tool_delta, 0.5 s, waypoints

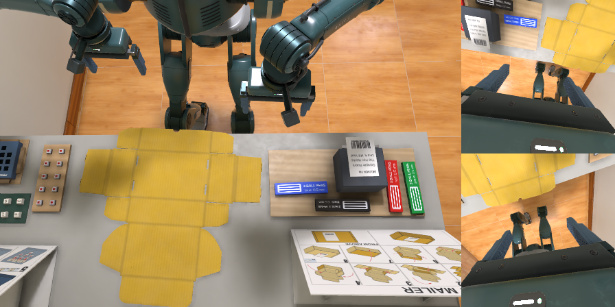R -298 686 448, 0 100 0, -100 0 8, 110. L 64 651 318, 0 100 0, -100 0 8, 110. Base. Camera 985, -4 95 32, 100 4 0

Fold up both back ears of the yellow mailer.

R580543565500500500441 L555519588500500500440
